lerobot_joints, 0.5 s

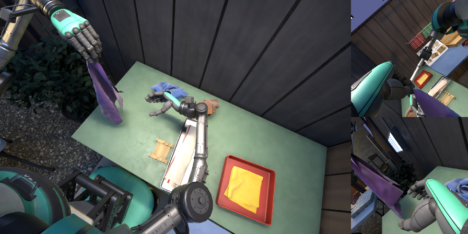R joints 60 36 -64 59 142 -73 -18, 507 -82 953, -64 70 -31, 74 67 0, 63, tips 15 8 124, 21 86 125, 4 85 125, -13 86 121, -27 88 109. L joints 68 33 -32 84 122 -93 -55, 461 78 1183, -11 -51 -85, 26 81 -52, 0, tips 11 -43 125, 18 -51 126, 3 -51 127, -13 -47 121, -27 -49 109. Torso joints 286. Base. Camera 238 -305 1560, 41 15 -90, 45 -89 5
{"right_j1.pos": 59.8, "right_j2.pos": 36.2, "right_j3.pos": -63.8, "right_j4.pos": 59.3, "right_j5.pos": 142.4, "right_j6.pos": -73.0, "right_j7.pos": -18.0, "right_grip.pos": 66, "right_thumb_x.pos": 14.8, "right_thumb_y.pos": 7.7, "right_thumb_z.pos": 124.5, "right_index_x.pos": 21.2, "right_index_y.pos": 85.8, "right_index_z.pos": 125.4, "right_middle_x.pos": 3.7, "right_middle_y.pos": 85.5, "right_middle_z.pos": 125.4, "right_ring_x.pos": -12.8, "right_ring_y.pos": 86.0, "right_ring_z.pos": 121.4, "right_little_x.pos": -27.0, "right_little_y.pos": 88.2, "right_little_z.pos": 109.0, "left_j1.pos": 68.2, "left_j2.pos": 33.2, "left_j3.pos": -32.1, "left_j4.pos": 84.2, "left_j5.pos": 122.4, "left_j6.pos": -92.6, "left_j7.pos": -54.8, "left_grip.pos": 0, "left_thumb_x.pos": 11.4, "left_thumb_y.pos": -43.5, "left_thumb_z.pos": 125.0, "left_index_x.pos": 17.9, "left_index_y.pos": -51.4, "left_index_z.pos": 125.7, "left_middle_x.pos": 2.9, "left_middle_y.pos": -50.8, "left_middle_z.pos": 127.0, "left_ring_x.pos": -12.8, "left_ring_y.pos": -47.0, "left_ring_z.pos": 121.1, "left_little_x.pos": -27.1, "left_little_y.pos": -49.1, "left_little_z.pos": 108.7, "t1.pos": 285.9, "forward.pos": 0.0, "left.pos": 0.0, "turn_left.pos": 0.0}

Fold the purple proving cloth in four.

{"right_j1.pos": 59.8, "right_j2.pos": 36.2, "right_j3.pos": -63.8, "right_j4.pos": 59.4, "right_j5.pos": 142.4, "right_j6.pos": -73.0, "right_j7.pos": -17.9, "right_grip.pos": 65, "right_thumb_x.pos": 15.2, "right_thumb_y.pos": 6.9, "right_thumb_z.pos": 124.7, "right_index_x.pos": 21.2, "right_index_y.pos": 85.8, "right_index_z.pos": 125.3, "right_middle_x.pos": 3.7, "right_middle_y.pos": 85.5, "right_middle_z.pos": 125.3, "right_ring_x.pos": -12.7, "right_ring_y.pos": 86.0, "right_ring_z.pos": 121.3, "right_little_x.pos": -27.0, "right_little_y.pos": 88.2, "right_little_z.pos": 109.0, "left_j1.pos": 68.7, "left_j2.pos": 39.2, "left_j3.pos": -33.6, "left_j4.pos": 95.6, "left_j5.pos": 114.0, "left_j6.pos": -84.3, "left_j7.pos": -51.6, "left_grip.pos": 0, "left_thumb_x.pos": 17.5, "left_thumb_y.pos": -69.3, "left_thumb_z.pos": 114.5, "left_index_x.pos": 19.5, "left_index_y.pos": -36.3, "left_index_z.pos": 119.2, "left_middle_x.pos": 4.4, "left_middle_y.pos": -41.1, "left_middle_z.pos": 121.4, "left_ring_x.pos": -12.8, "left_ring_y.pos": -47.0, "left_ring_z.pos": 121.1, "left_little_x.pos": -27.0, "left_little_y.pos": -49.0, "left_little_z.pos": 108.7, "t1.pos": 285.6, "forward.pos": 0.1, "left.pos": -0.1, "turn_left.pos": 0.0}
